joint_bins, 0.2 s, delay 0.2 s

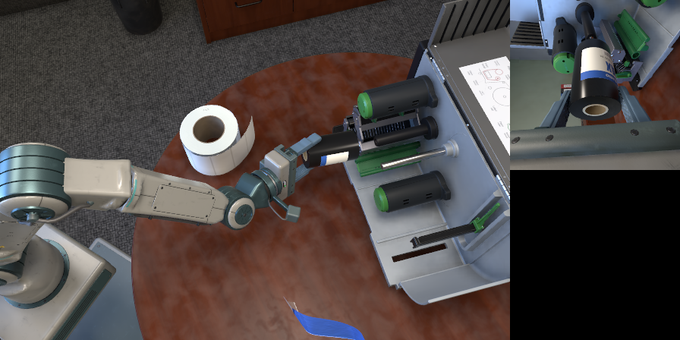R joints 58 32 8 106 129 43 -71, 573 -455 933, 93 -29 -22, -26 -9 -96, 64. Torso joints 370. Camera 132 -652 1793, 36 29 -89, 52 -85 -7

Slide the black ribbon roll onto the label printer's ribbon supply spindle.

129 136 128 115 120 126 135 124 128
